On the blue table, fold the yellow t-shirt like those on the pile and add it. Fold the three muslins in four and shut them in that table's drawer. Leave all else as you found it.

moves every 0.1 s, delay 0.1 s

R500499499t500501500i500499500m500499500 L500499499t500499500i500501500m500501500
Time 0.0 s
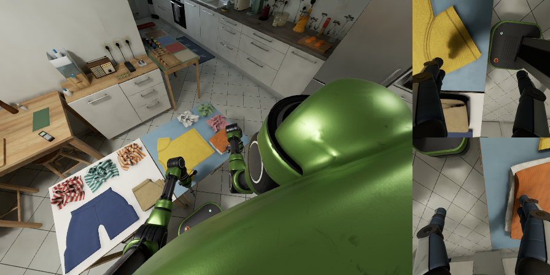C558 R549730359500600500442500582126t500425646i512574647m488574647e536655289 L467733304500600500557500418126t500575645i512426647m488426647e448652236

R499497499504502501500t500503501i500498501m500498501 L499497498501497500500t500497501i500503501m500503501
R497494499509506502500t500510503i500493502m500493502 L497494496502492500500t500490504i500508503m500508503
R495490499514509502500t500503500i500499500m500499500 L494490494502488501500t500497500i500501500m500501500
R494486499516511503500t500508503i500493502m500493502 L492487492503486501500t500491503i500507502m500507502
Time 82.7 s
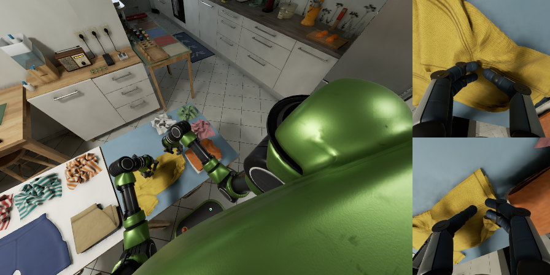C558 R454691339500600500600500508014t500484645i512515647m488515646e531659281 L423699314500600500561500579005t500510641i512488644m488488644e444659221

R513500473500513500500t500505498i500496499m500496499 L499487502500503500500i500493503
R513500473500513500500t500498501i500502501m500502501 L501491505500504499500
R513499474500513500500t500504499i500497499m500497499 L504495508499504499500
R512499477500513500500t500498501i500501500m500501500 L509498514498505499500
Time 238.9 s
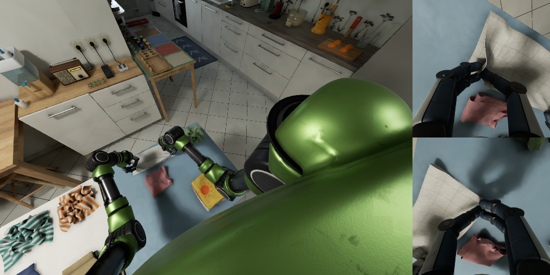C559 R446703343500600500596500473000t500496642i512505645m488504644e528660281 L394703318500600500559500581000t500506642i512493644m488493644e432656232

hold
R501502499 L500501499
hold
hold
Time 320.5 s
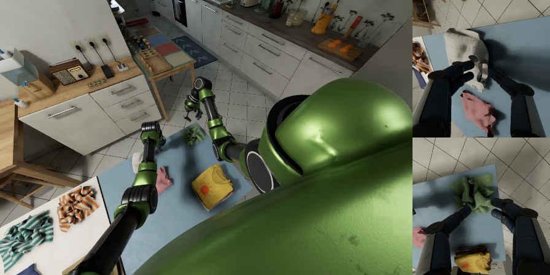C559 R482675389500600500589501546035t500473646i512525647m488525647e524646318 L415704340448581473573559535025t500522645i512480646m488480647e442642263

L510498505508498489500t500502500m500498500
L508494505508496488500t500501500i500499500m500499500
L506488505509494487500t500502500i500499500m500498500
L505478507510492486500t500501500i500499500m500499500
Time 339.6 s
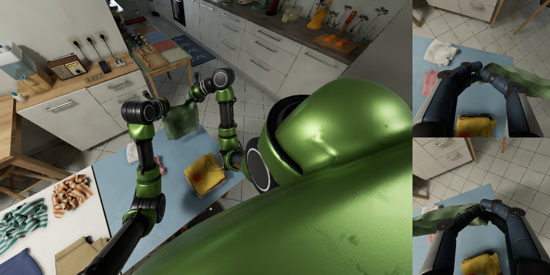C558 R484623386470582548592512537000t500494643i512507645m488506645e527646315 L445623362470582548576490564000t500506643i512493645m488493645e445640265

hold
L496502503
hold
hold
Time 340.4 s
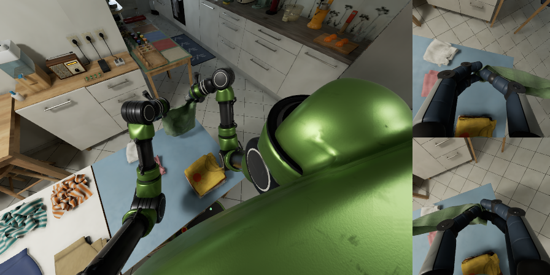C558 R484624387470583547592512537000t500494643i512507645m488506645e528646313 L444624362470583548576490564000t500506643i512493645m488493645e447640263

hold
hold
hold
hold
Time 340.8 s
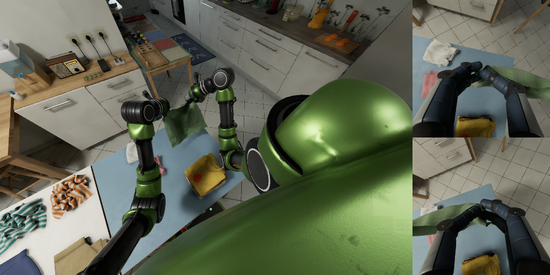C558 R481625388470583547592512538000t500494643i512507645m488506645e527647314 L442625363470583547576490564000t500506643i512493645m488493645e445641263

hold
hold
hold
hold
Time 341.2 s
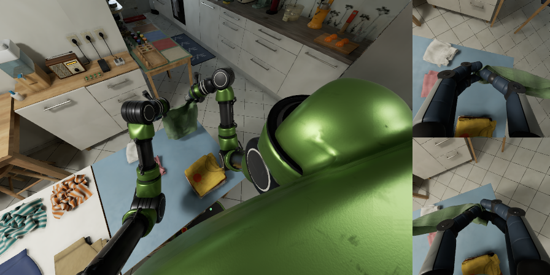C558 R481625388470583547592512537000t500494643i512507645m488506645e526647314 L442625363470583547576490564000t500506643i512493645m488493645e445641263

hold
hold
R500502497 L500502497
R500505496499500499500 L500506496499500499500
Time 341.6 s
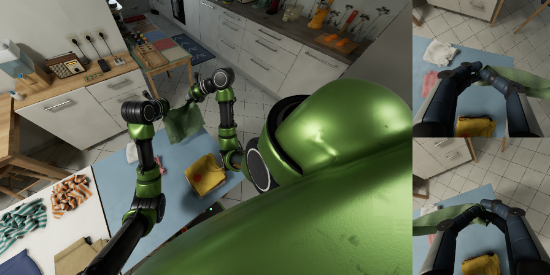C558 R481625388470583547592512538000t500494643i512507645m488506645e526647314 L442625363470583547576490564000t500506643i512493645m488493645e445641263

R500509495498500499500 L500509495498500499500
R500512494498500499500 L500512494498500499500
R500514493498500499500 L500514492498500499500
R501516491498500498500 L501516491498500499500
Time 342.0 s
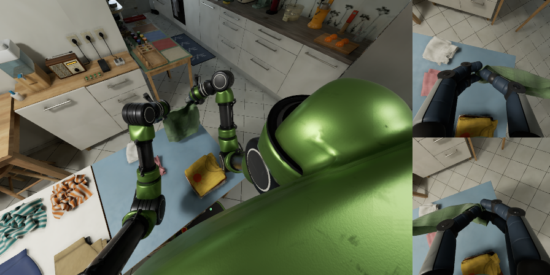C558 R481628387471584546592511537000t500494643i512507645m488506645e527648312 L442628362471584546576491564000t500506643i512493645m488493645e445642262

R502516491 L502516491498500498500
R503517490498500499500 L503517491
R504518490498500499500 L504517490498500498500
R505518489498500498500 L505518488
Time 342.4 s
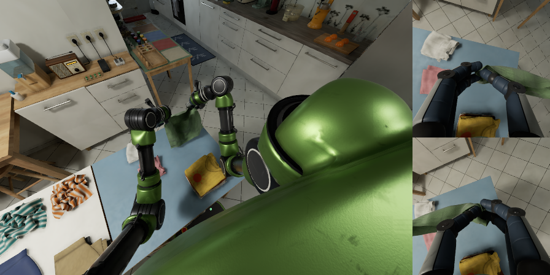C558 R482634384472586544592511537000t500494643i512507645m488506645e528650308 L443634360473586544576491565000t500506643i512493645m488493645e445644258

R506518486498500498500 L506519486498500498500
R508519484497500498500 L508520484497500498500
R509520482 L509521482
R510521481497500498500 L511521481497500499500
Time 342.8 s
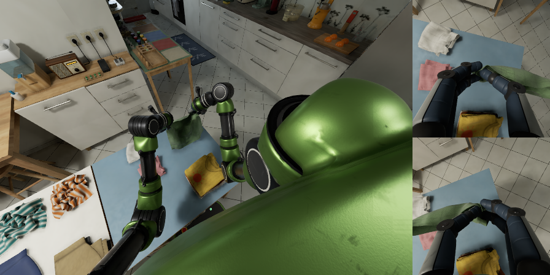C558 R484640381474587542592510537000t500494643i512507645m488506645e529652302 L445640356474587542576491565000t500506643i512493645m488493645e445646253

R511521480 L511521480498500499500
R512521479497500498500 L511521479497500498500
R512520479 L511521479
R512520479497500498500 L512520479497500498500
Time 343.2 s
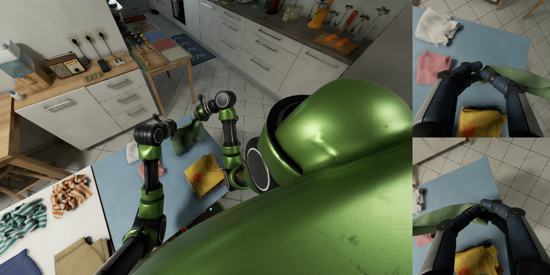C558 R490646373475589539593510537000t500494643i512507645m488506645e534653292 L451646348475589539576492565000t500506643i512493645m488493645e448649245

R512520479497500498500 L512520479497500498500
R512520479497500498500 L512520479497500498500
R513520478497500498500 L513521478497500498500
R514520477497500498500 L514521477497500498500
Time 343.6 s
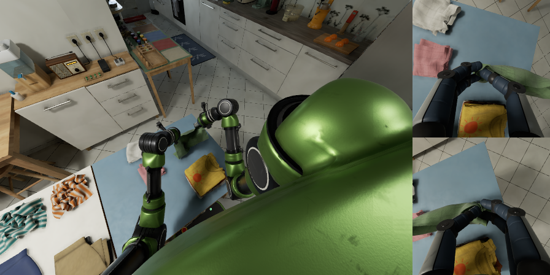C558 R494654366477591536593509536000t500494643i512507645m488506645e536655284 L455654341478591536575493565000t500506643i512493645m488493645e449651238

R515520476496500497500 L515520476497500498500
R515520475496500497500 L515520475496500498500
R515519475496500497500 L514519475496500497500
R514518476497500498500 L514518476496500497500
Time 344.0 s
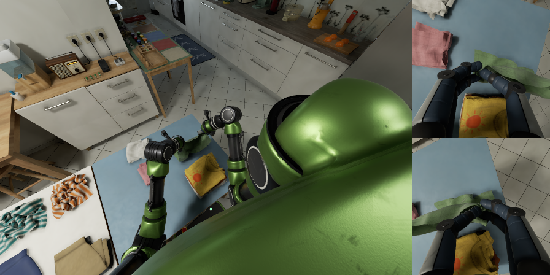C558 R499660359480592533593508536000t500494643i512507645m488506645e537655275 L459660335479592533575493566000t500506643i512493645m488493645e449653230

R513517478497500498500 L513517478497500497500
R512515480497500498500 L512515480497500498500
R510513483496500497500 L510513484497500498500
R508510487 L507511487496500498500
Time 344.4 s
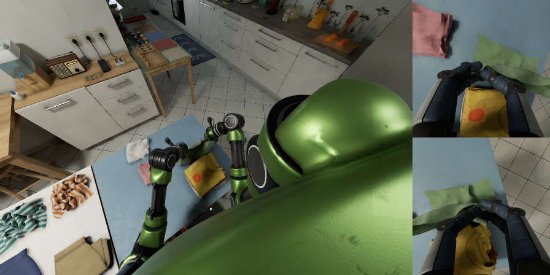C558 R504667351482594529593507536000t500494643i512507645m488506645e538655266 L464667327482594529575494566000t500506643i512493645m488493645e449654223

R505506492498500498500 L505507492
L503503495
hold
hold
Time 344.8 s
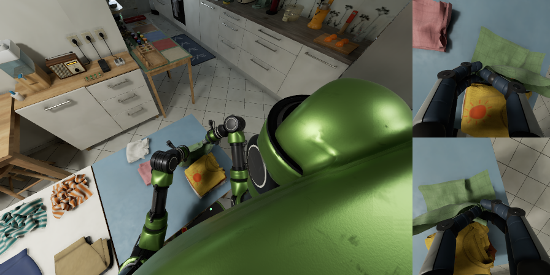C558 R505669349484595527593506535000t500494643i512507645m488506645e539654263 L466669324484595526575495566000t500506643i512493645m488493645e449654221

hold
R498501502498500499500 L497501503499500499500
R495504507497500499500 L494504508497501498500
R493507512496500498500 L491506515496501498500
R491509516496500497500 L489507519496501498500
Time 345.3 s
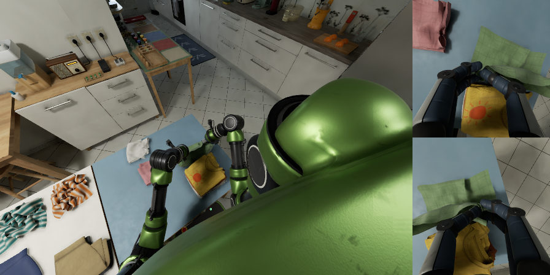C558 R504670351485596524593506535000t500494643i512507645m488506645e539655265 L465670326485596524575495566000t500506643i512493645m488493645e449654223

R490510518496500497500 L488509521496502498500
R490510518496500497500 L488510521496502497500
R491511517496500498500 L489511520496502497500
R491512515496500497500 L489512518495501497500
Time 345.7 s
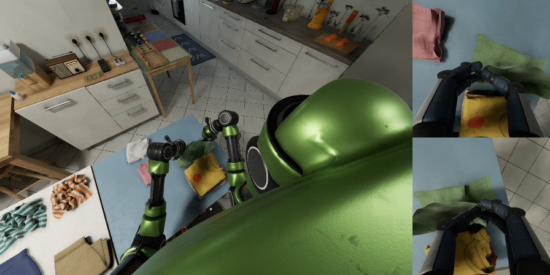C558 R502673356488597519594504535000t500494643i512507645m488506645e538655272 L461673333488597520576496565000t500506643i512493645m488493645e449653230

R492514513495500497500 L491513516495501497500
R493515511495499497500 L491515514495501497500
R494517510495499497500 L493517513495502497500
R495519509495499496500 L493519513495502497500
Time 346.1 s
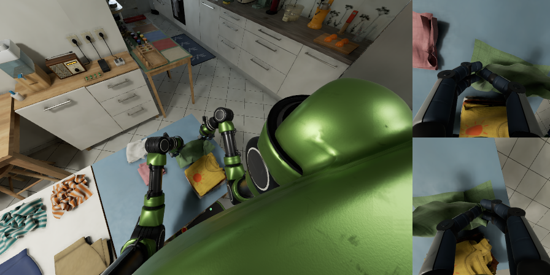C558 R499678361491599514594503535000t500494643i512507645m488506645e537655279 L458678338492599514577498564000t500506643i512493645m488493645e448651237

R495520508495499496500 L494521512495502497500
R496520508495499496500 L494521511495502497500
R496520507495499497500 L495521510495502496500
R496518506495499497500 L495519509495502496500
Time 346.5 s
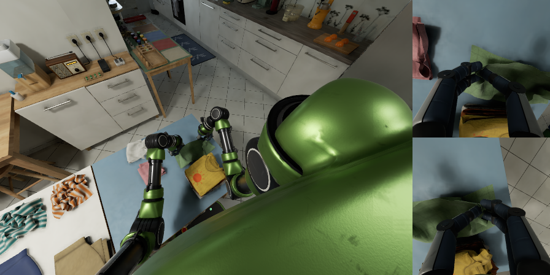C558 R498685364496600507593501536000t500494643i512507645m488506645e535654284 L457685342495600508578499562000t500506643i512493645m488493645e447650242

R496515505495499497500 L496516507495502496500
R497512504495498496500 L497512505495501497500
R498507502496499497500 L498507503496501498500
hold
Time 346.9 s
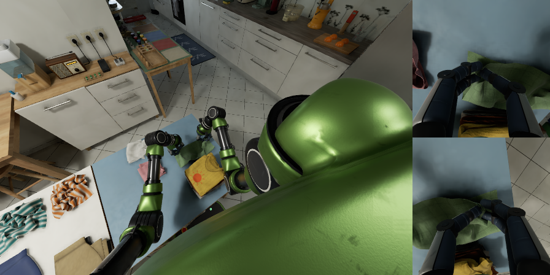C558 R494691367499600501593500538000t500494643i512507645m488506645e532655290 L453691346499600502580500561000t500506643i512493645m488493645e443649249

R500500499
hold
hold
R501500500t500504499i500496499m500496499 L499501498t500496499i500503499m500504499
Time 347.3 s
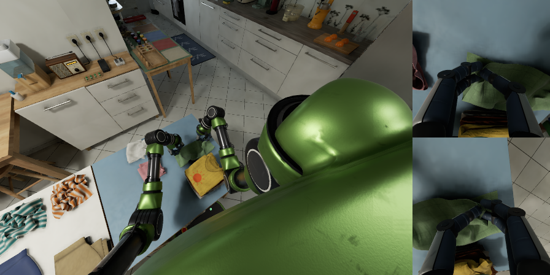C558 R494692367500600500593500538000t500494643i512507645m488506645e531654292 L453692347500600500580500560000t500506643i512493645m488493645e443648250

R503501501t500498500i500501500m500501500 L497502497t500501501i500499500m500499500
R505502503t500492502i500506501m500507501 L494502496t500508502i500493501m500494501
R507501504t500491502i500507501m500508501 L492502495t500509502m500493501
R508501506t500489502i500510501m500511501 L490501494t500512502i500490501m500490501
